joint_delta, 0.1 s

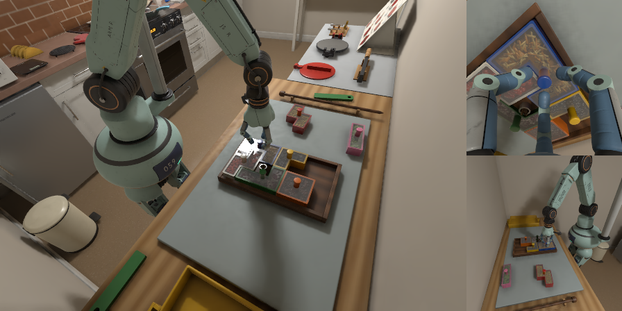R joints -21 24 119 -3 31 -1, 393 156 89, 1 1 -100, 91 41 1, 37, tips 0 -26 147, 23 13 147, -23 13 146. Torso joints 315. Base. Camera 611 -338 609, -38 56 -74, 88 47 -10

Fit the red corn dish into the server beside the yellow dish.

R488480482501538510501t500500500i500500500m499500500 B500500500
